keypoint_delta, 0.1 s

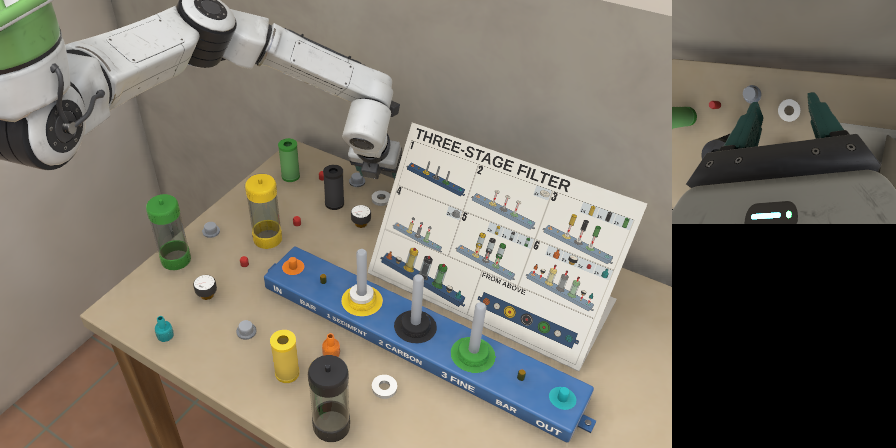R 65 927 1171, 15 86 49, 95 1 -31, 64. Base. Camera 1002, -2 68 74, 100 3 0

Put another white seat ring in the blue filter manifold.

R500521502504500499503499495 B500500500
